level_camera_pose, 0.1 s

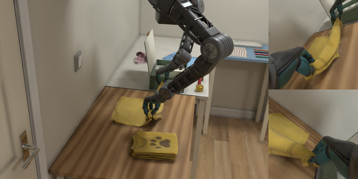R 182 875 1871, -7 100 1, -98 -7 17, 0, tips 14 40 125, 22 49 125, 5 50 126, -12 47 122. L 109 874 1512, -4 100 6, 65 7 -76, 0, tips 10 -47 121, 23 -54 124, 3 -61 126, -12 -53 122. Base. Camera 965, 1 44 90, 100 -2 0
R545719718493600501402493517000t500500500i500500500m500500500r500500500 L527718628496600506565507424000t500500500i500500500m500500500r500500500 B500500500

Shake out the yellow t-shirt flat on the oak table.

R542722718490599502402490517000t507540477i496476487m500486492r500501500 L524722628494600508565510424000t510472484i497518491m501514494r500499500
